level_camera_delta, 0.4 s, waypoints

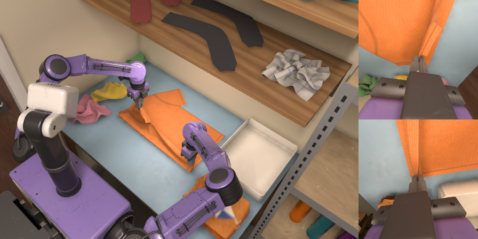R 97 1136 724, 0 100 0, 65 0 76, 5. L -146 1076 998, 0 100 0, -65 0 -76, 4. Base. Camera 1189, 3 76 65, 100 -4 0

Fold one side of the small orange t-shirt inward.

R500501500500500500501 L502505503500500500502 B500500500
